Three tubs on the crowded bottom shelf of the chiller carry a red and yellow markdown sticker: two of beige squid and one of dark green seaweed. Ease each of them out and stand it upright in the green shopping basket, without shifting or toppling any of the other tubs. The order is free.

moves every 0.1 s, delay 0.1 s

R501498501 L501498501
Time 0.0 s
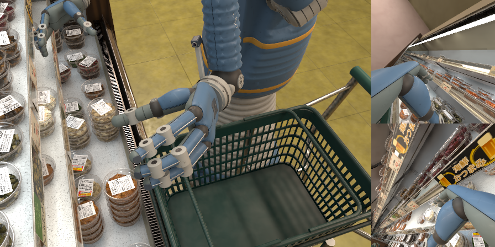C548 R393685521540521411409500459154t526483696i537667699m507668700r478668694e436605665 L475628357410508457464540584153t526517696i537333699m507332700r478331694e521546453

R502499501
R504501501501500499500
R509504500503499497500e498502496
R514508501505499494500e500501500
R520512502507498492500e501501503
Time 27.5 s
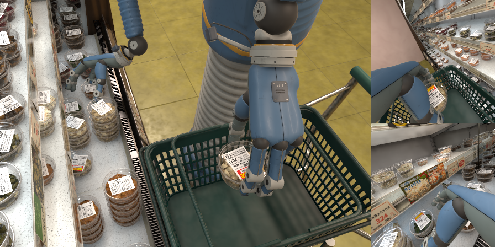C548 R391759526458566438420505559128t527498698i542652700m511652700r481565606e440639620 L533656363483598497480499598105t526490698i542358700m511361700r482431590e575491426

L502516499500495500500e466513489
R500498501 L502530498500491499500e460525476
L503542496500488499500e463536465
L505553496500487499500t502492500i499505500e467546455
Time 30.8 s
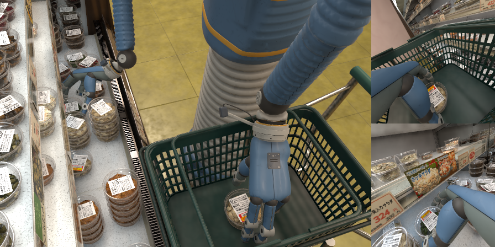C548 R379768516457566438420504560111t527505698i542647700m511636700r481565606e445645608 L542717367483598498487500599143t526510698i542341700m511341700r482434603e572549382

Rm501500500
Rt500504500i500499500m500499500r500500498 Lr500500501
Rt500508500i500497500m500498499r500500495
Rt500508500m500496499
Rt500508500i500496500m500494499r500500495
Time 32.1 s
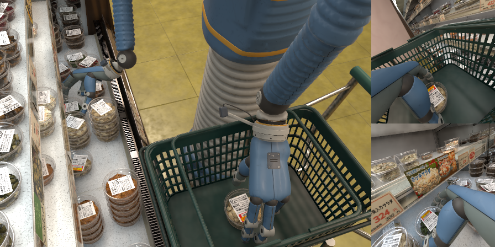C548 R379768516457566439420504560106t526507698i542644700m511633700r481566592e445645608 L542717367483598498487500599143t526510698i542340700m511341700r482435606e572549382

L493471500499495499500
L488465496498490498500
L484462492497485497500
R500498501 L478457489495482496500e454465528
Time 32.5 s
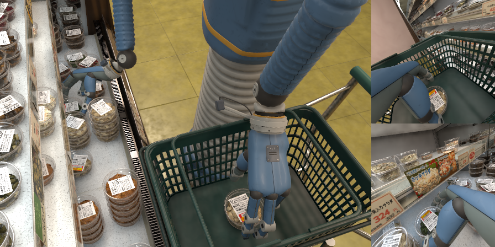C548 R379768516457566439420504560106t526507698i542644700m511633700r481568591e445645608 L540708367483599496482501598143t526510698i542340700m511341700r482435606e568540386

L474452488493481494500e446464535
R500496501 L471446489492483493500e446462541
R501492501 L470441492492487493500
R502489502499500500500 L470437495494494494500
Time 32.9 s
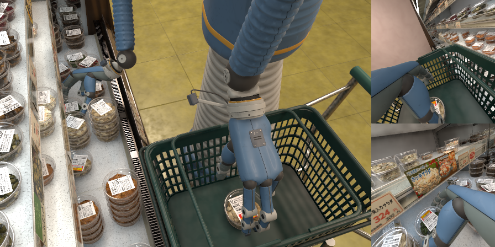C548 R379768516457566439420504560106t526507698i542644700m511633700r481568591e444645608 L532693362491599486461509592143t526510698i542340700m511341700r482435606e553527397

R503489503499501499500 L471435500497501494500
R506491505498503498500 L470435504501508495500e502453543
R509492508498504498500 L468437508504513495500e515453540
R513491512498505498500 L464442512505514498500
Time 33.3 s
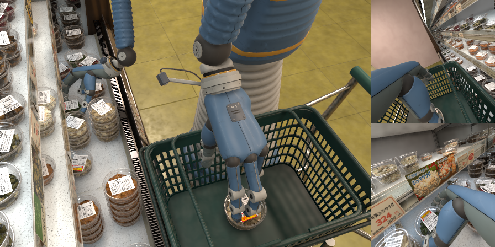C548 R380766516457566438420505560106t526507698i542644700m511633700r481568591e443643609 L523675360498598481457516589143t526510698i542340700m511341700r482435606e547510413

R516489516498506497500e498500513 L458450516504511503500
R520486519499505497500e495495516 L451460520500507508500
R523481522501503498500e493491519 L445472524496502512500
R525475522502501499500 L442484527493501513500
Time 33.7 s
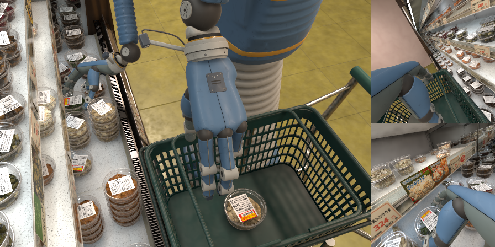C548 R385762521455567440425509566106t526507698i542644700m511633700r481568591e442641614 L508655365495599487471511595143t526510698i542340700m511341700r482435606e555497425

R526468518503499499500 L441495531492501512500
R525463513503498500500 L441503534491505510500
R524458509502497500500 L443510536491508508500
R522456503 L445515539491512506500
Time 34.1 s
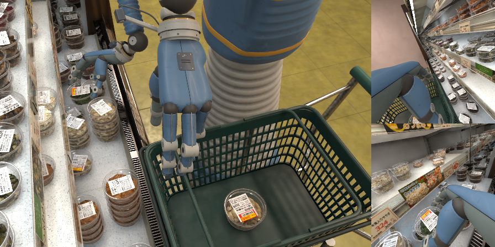C548 R394752528456569443426508567106t526507698i542644700m511633700r481568590e438635621 L487651374482596478471516594143t526510698i542340700m511341700r482435606e544498430

R521455497499498501500 L448519541491515504500
R521456488e493485500 L451523543491517503500
R522459481498499501500 L454526545492518503500
R523467474t502508501i499497500m500494499r500501499 L458530547495516504500
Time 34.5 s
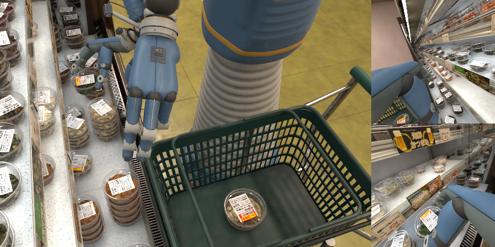C548 R400740528457569442424507565106t526507698i542644700m511633700r481568590e434627624 L470656385475592471482525595143t526510698i542340700m511341700r482435606e524506438

R524475468498498501500 L463533548499513505500
R526485463 L469536549503509506500
R527492461499497501500 L474539549506505507500
R527498461499497501500t499509500e509512466 L477540550508501506500
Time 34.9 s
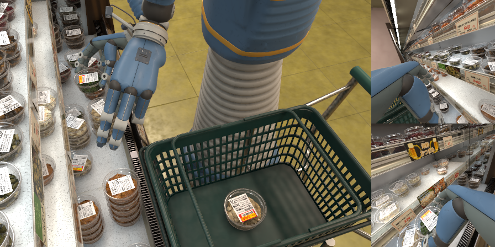C548 R409729517457569441423507564106t528507698i541644700m511633699r481569590e433626617 L454668403466589471498531595143t526510698i542340700m511341700r482435606e508518444

R524503465500497502500e511515468 L479541550510497504500
R521506469499497502500 L481542550511495501500
R518507474499497502500 L481543550511494498500
R515507480499498502500 L482542548511495493500e478535506
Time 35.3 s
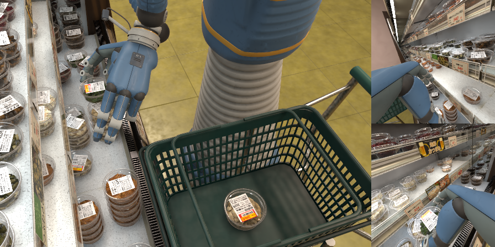C548 R417730504458568440421506562106t527507698i541644700m511633699r481569590e437630606 L446682420462590478494521598143t526510698i542340700m511341700r482435606e498530447

R511506486499498502500 L483541546510496487500e480533507
R508507491 L486537542510499483500
R505508495 L488532537509501480500
R503507498 L491526531509503479500
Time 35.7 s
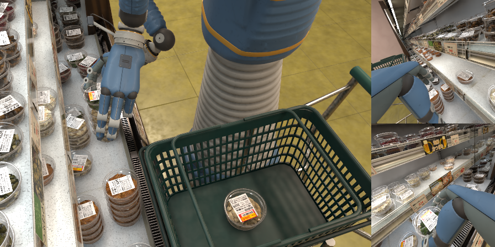C548 R421733498457567439420504560106t527507698i541644700m511633699r481569590e440634599 L441698436475596486490512599143t526510698i542340700m511341700r482435606e490541451

L493522526509505478500
R501500501 L495519522508506480500
L496516518508506482500
L497512514506505486500
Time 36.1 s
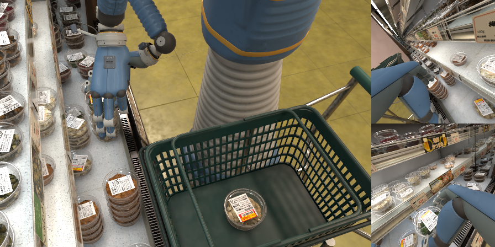C548 R422735497458566438420504560106t527507698i541644700m511633699r481569590e441635598 L439706445498600494494506600143t526510698i542340700m511341700r482435606e487549451

L499508510505504489500
L500505507503503494500
hold
L501499502501501500500
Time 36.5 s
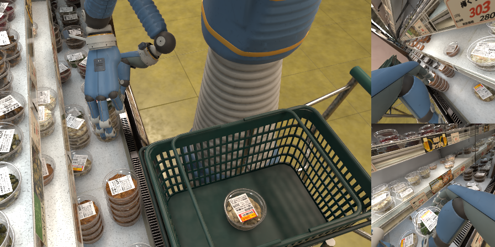C548 R422735497458566438420505560106t527507698i541644700m511633699r481569590e441635598 L439711450517599501500499600143t526510698i542340700m511341700r482435606e485555450

hold
hold
hold
R501501501
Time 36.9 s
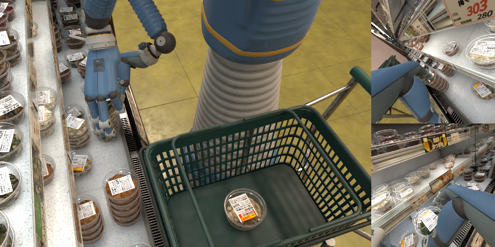C548 R422735497458566438420505560106t527507698i541644700m511633699r481569590e441635598 L439711451517599502501498600143t526510698i542340700m511341700r482435606e485555450

R501503500
R501504500
R501503501
R501503501
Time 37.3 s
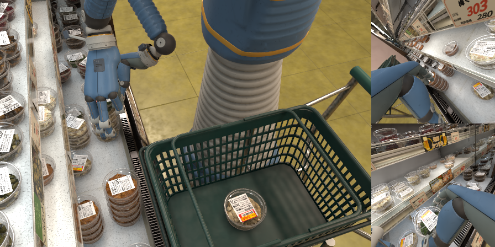C548 R421736497458566438420505560106t527507698i541644700m511633699r481569590e441636598 L439711451517599502501498600143t526510698i542340700m511341700r482435606e485555450

R501502501
R501501501
hold
hold
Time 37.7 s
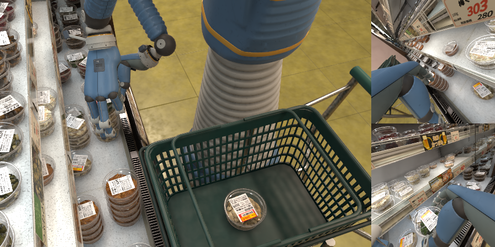C548 R422737497458566438420505560106t527507698i541644700m511633699r481569590e442637598 L439711451517599502501498600143t526510698i542340700m511341700r482435606e485555450

hold
Rt499504500i500498500m500497499
Rt501500500i500499500m500499500
Rt500499500i500502500m500502500
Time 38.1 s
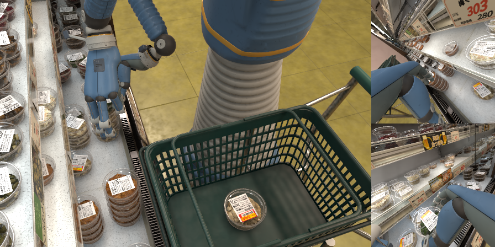C548 R422737497458566438420505560106t526506698i541644700m511633699r481569590e442637598 L439711451517599502501498600143t526510698i542340700m511341700r482435606e485555450

Rt500498500i500503500m500503500
Rt500497500i500504500m500504500
Rt500492500i500508500m500512500r500498504
Rt500492500m500517500r500498508
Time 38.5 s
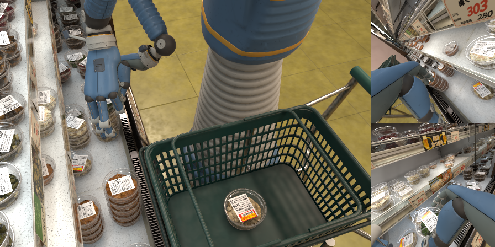C548 R422737497458566438420505560112t527504698i541647700m511636699r481569590e442637598 L439711451517599502501498600143t526510698i542340700m511341700r482435606e485555450

Rt500496500i500502500m500513500r500498508
Rr500499509
Rm500501500r500498508
Rr500498507
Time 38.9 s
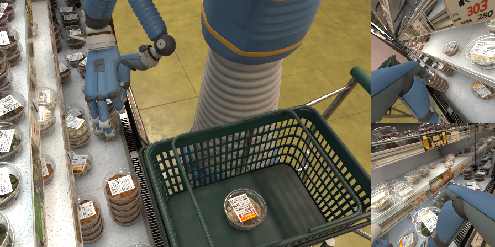C548 R422737497458566438420505560129t527497698i541652700m511652700r481566601e442637598 L439711451517599502501498600143t526510698i542340700m511341700r482435606e485555450

hold
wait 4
R502496503
R504493508499499499500
R506489514498497497500
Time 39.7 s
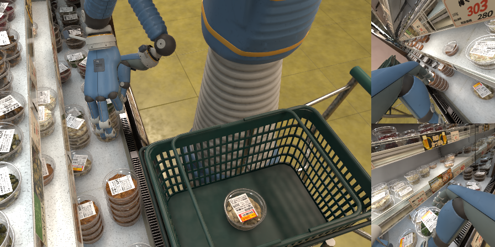C548 R422737497458566438420505560129t527497698i541652700m511652700r482564606e442637598 L439711451517599502501498600143t526510698i542340700m511341700r482435606e485555450

R507486520497494495500
R505482529497492493500 L499499505
R502479540498491493500e479470556 L496501511
R497478550500491495500 L492504520502500500500
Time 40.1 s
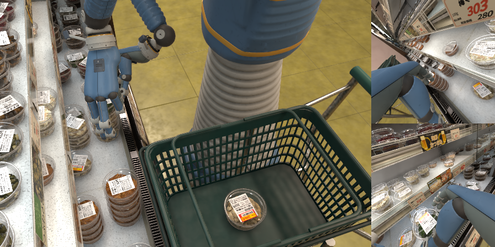C548 R424733502464567434417510555129t527497698i541652700m511652700r482564606e437632607 L439711451517599502501498600143t526510698i542340700m511341700r482435606e485555450

R491479556502493499500 L488507529503500500500
R485481558505495503500 L483510538504501500500
R482483558506497505500 L480512545505501501500
R479485558507498506500e495474544 L477514550506502501500
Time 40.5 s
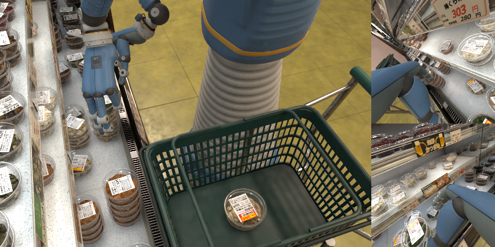C548 R423727518472568432413513548129t527497698i541652700m511652700r482564606e431620627 L436713458518598504501496600143t526510698i542340700m511341700r482435606e483559454

R477486557507499506500e498477544 L477515552506503500500
R476486557506500505500 L476517552
R476487556506500505500 L476518550502502500500
R478487553505500504500 L477520546499501501500
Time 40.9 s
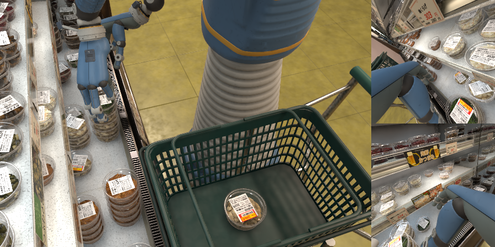C548 R414722540469572438411502546129t527497698i541652700m511652700r482564606e430612642 L427719477519598510503489599143t526510698i542340700m511341700r482435606e479569462

R480489548505500504500 L479520538495500502500
R484490538 L484518529493498503500
R488493528503500502500 L489513519493498503500
R492494518 L494508510495498503500e498528522
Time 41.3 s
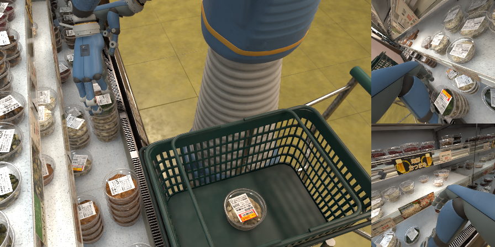C548 R408719556467573441411497545129t527497698i541652700m511652700r482564606e432603656 L420725490520598507503492600143t526510698i542340700m511341700r482435606e475582477

hold
hold
hold
hold
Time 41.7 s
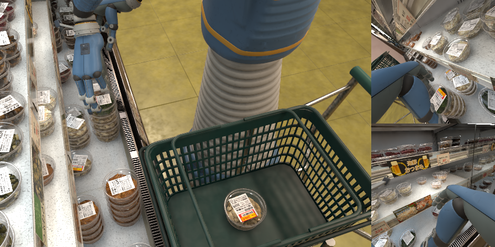C548 R405718563467574442411495545129t527497698i541652700m511652700r482564606e433601660 L417729494518598501501499600143t526510698i542340700m511341700r482435606e475587482

hold
hold
R502499500
R502499499 L502498498
R503499498
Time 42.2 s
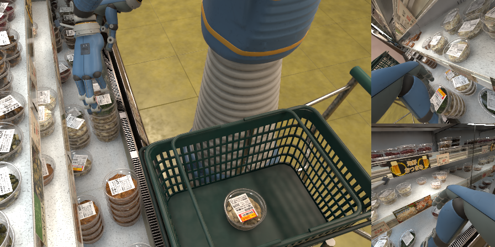C548 R405718563466574442411495545129t527497698i541652700m511652700r482564606e433601660 L417729494517598501501498600143t526510698i542340700m511341700r482435606e475587482

hold
L502499499
hold
hold
L504504500t500495500i500504500m500504500
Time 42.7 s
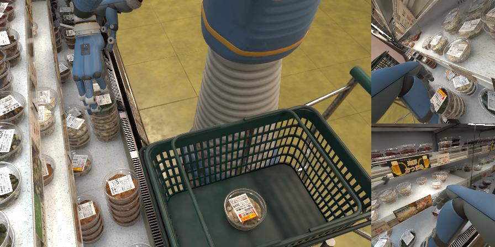C548 R405718562466574442411495545129t527497698i541652700m511652700r482564606e433601659 L417729494517598502501498600143t526510698i542340700m511341700r482435606e475587482

L506511500
L507517500t500495500i500503500m500504500
L506519500t500496500i500503500m500504500
L503518499t500495500i500503500m500505500
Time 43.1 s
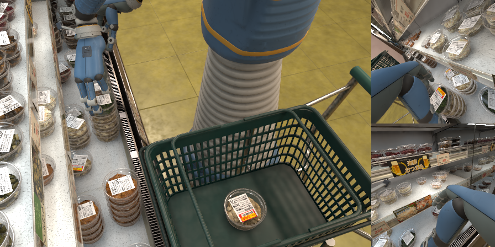C548 R405718562466574442411495545129t527497698i541652700m511652700r482564606e433601660 L418732494518598502501498600134t526505698i542345700m511345700r482435606e475589482

L502514499t500496500i500503500m500505500
L502509499t500496500i500503500m500505500
Lt500496500m500505500
L501499499t500496500i500503500m500505500
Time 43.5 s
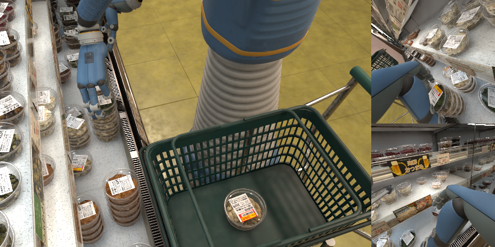C548 R405718562466574442411495545129t527497698i541652700m511652700r482564606e433601659 L419738494518598502501498600123t526499698i542349700m511351700r482435606e475594483

Lt500496500i500503500m500505500
Lt500496500m500505500
Lt500496500i500503500m500505500
Lt500496500m500505500
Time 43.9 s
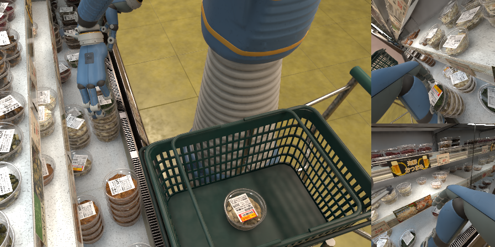C548 R405718562466574442411495545129t527497698i541652700m511652700r482564606e433601660 L419738494517598502501498600113t527494698i541352700m511357700r482435606e475594483

Lt500496500i500503500m500500499
L502498500t500502500i500503500m500499500
Lt500502500
Li500503500
Li500503500
Li500503500
Li500503500
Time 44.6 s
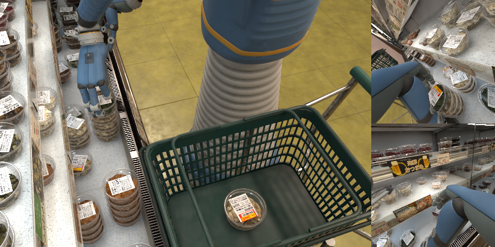C548 R405718562466574442411495545129t527497698i541652700m511652700r482564606e433601660 L419738494517598502501498600109t527493698i541359700m511358700r482435606e475594483

Lt500497500i500499500m500501500r500500499
Lt500494500i500501500m500503499r500500496
Lt500491500i500502500m500504499r500500495
Li500503500r500500495
Lt500492500i500505500m500505500r500500495
Lm500506500r500499495
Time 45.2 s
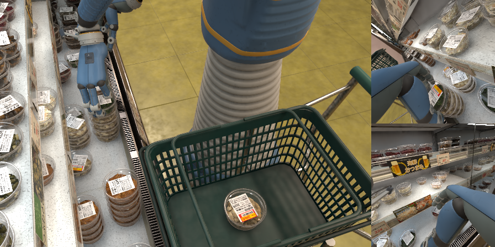C548 R405718562466574442411495545129t527497698i541652700m511652700r482564606e433601660 L419738494517598502501498600105t527491698i541359700m511359699r482435601e475594483

Lt500492500i500505500r500499496
L501495499r500499496
L501489499r500499496
L503483497500499501500
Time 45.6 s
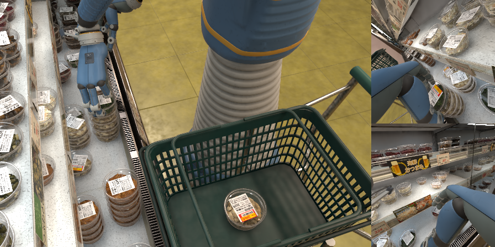C548 R405718562466574442411495545129t527497698i541652700m511652700r482564606e433601660 L419738494517598502501498600104t527491698i542360700m511361699r482434596e475594483

L505481493500497503500m500504500r500499497
L510479486501493504500
L516474477501490506500r500498498
L522466467501489505500
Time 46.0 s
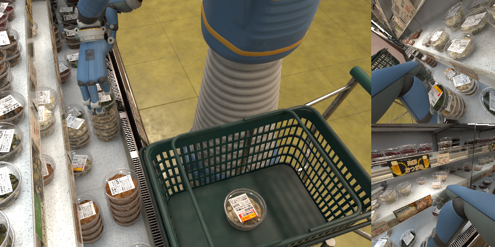C548 R405718562466574442411495545129t527497698i541652700m511652700r482564606e433601660 L420733492514599502498498600104t527491698i542360700m511361700r482433591e475588480

L527459460501491503500
L531455456
L532453455500499499500e514453463
L533453455499503498500
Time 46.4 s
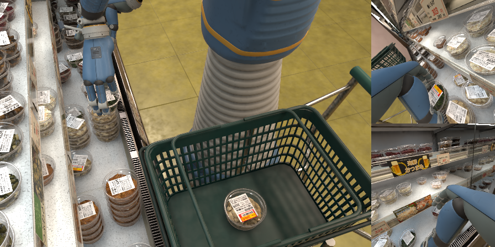C548 R405718562466574442411495545129t527497698i541652700m511652700r482564606e433601660 L427721480507600505488496599104t526491698i542360700m511361700r482431590e478571466

L533453456498507497500
L533453456497510497500
L533453456497511497500
L533453456497513498500
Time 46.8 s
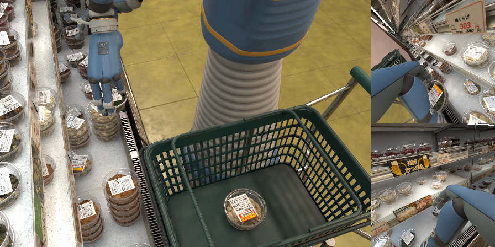C548 R405718562466574442411495545129t527497698i541652700m511652700r482564606e433601660 L438705465508600503495497600104t526491698i542360700m511361700r482431590e485552454

L533453456497513498500
L533453456496514497500
L533453457496514497500
L533453457496513497500
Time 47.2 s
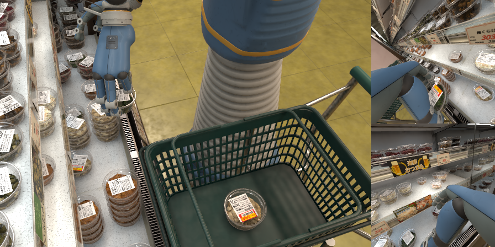C548 R405718562466574442411495545129t527497698i541652700m511652700r482564606e433601660 L447692452508600499510500600104t526491698i542360700m511361700r482431590e497534443

L534454457497512498500
L534454456497510498500
L534455456497508498500
L534455455
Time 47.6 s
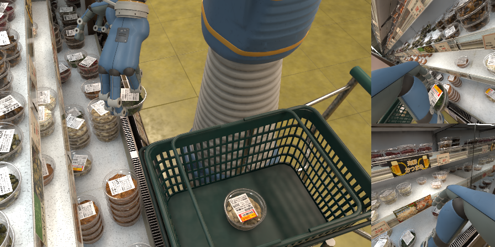C548 R405718562466574442411495545129t527497698i541652700m511652700r482564606e433601660 L459674435509599494528503596104t526491698i542360700m511361700r482431590e515519433

L534456455498499497500
L535458454498495497500
L535461453498491498500
L538465451499487498500
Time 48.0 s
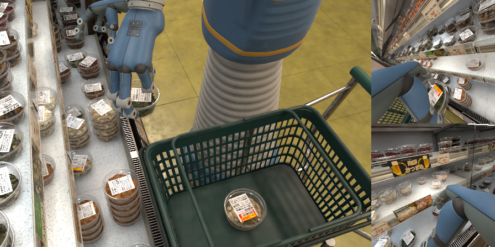C548 R405718562466574442411495545129t527497698i541652700m511652700r482564606e433601660 L471659419510599493530504595104t526491698i542360700m511361700r482431590e536508424

L541472449499485499500
L545479449499484498500
L548487449498484499500
L550492451498484499500
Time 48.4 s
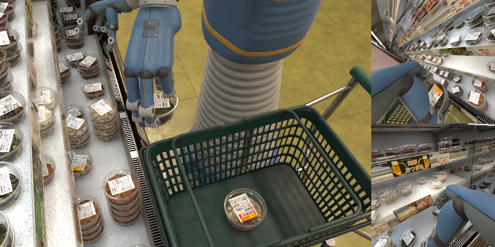C548 R405718562466574442411495545129t527497698i541652700m511652700r482564606e433601660 L484649402512599495515503599104t526491698i542360700m511361700r482431590e555503418

L553498453498483499500
L555503456498483499500e525508484
L557509459498483498500
L557516463498483498500
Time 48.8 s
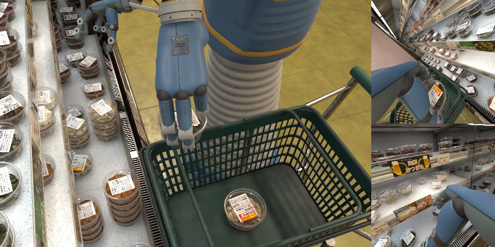C548 R405718562466574442411495545129t527497698i541652700m511652700r482564606e433601660 L501649386513599498497503600104t526491698i542360700m511361700r482431590e570504412

L556524466498484498500
L554531471498485499500
L553536475498485499500t501491500i499504500
L553540480498486499500e499525479
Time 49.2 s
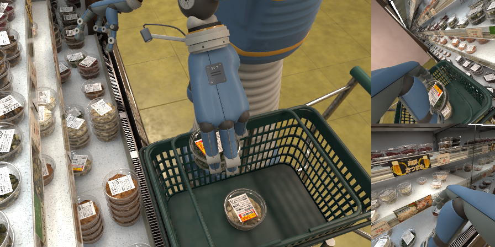C548 R405718562466574442411495545129t527497698i541652700m511652700r482564606e433601660 L520657373514599501478502598104t526491698i542360700m511361700r482431590e578509406

L553542484498486499500e498528478
L554543489498488498500e499529477
L554543493499490498500
L554544498499493497500
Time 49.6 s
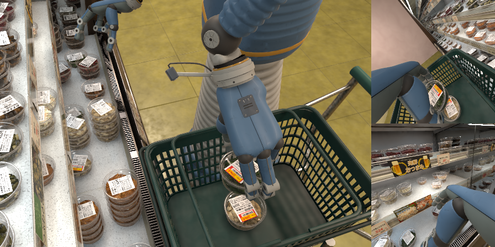C548 R405718562466574442411495545129t527497698i541652700m511652700r482564606e433601660 L538672367514599503463502593104t527490698i541360700m511361700r482431590e581517398

L553544503500496497500
L551545507502501497500e502531481
L548546511504505497500e506533481
L544548512504508497500e508536480
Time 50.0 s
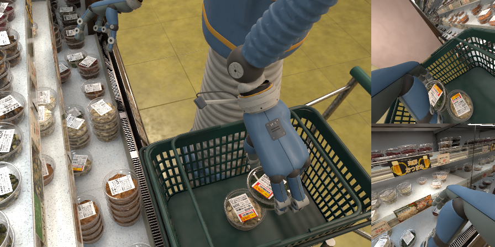C548 R405718562466574442411495545129t527497698i541652700m511652700r482564606e433601660 L555688367516599505459502591104t527490698i541360700m511361700r482431590e583526392

L537549512504508498500e509541479
L528546508503506499500
L519541505
L513535502500501500500
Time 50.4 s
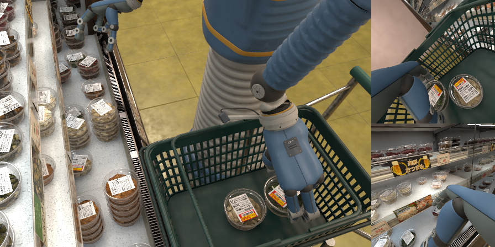C548 R405718562466574442411495545129t527497698i541652700m511652700r482564606e433601660 L568705371519598509467497594104t527490698i541360700m511361700r482431590e587539385

L508527501
L506519501
L503509501
hold
